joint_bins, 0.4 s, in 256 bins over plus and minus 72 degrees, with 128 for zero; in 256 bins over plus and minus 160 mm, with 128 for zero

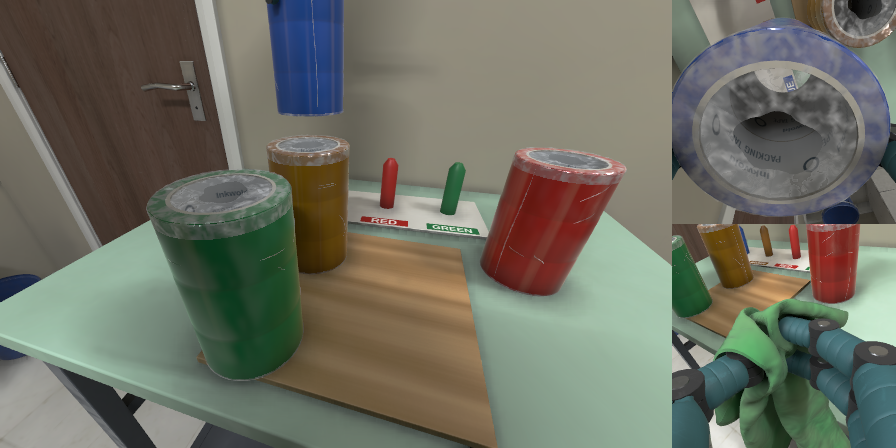R joints 0 72 -7 123 -46 38 -156, 360 -194 187, 33 90 -26, 92 -38 -12, 0, tips 0 -10 144, 12 4 145, -12 5 145. L joints 106 85 -82 78 -72 102 -152, 469 439 348, 0 -1 -100, -98 -19 0, 97, tips 0 56 145, 12 -60 146, -12 -58 146. Torso joints 484. Base. Head 46 30. Camera 171 65 265, 60 62 -50, 72 -70 0

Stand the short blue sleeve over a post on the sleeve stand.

128 128 128 128 128 128 128 0 128 128 128 128 128 128 128 128 128 118 129 122 103 125 121 124 167 128 128 128 128 128 128 128 128 128 128 128 128 128 128 128
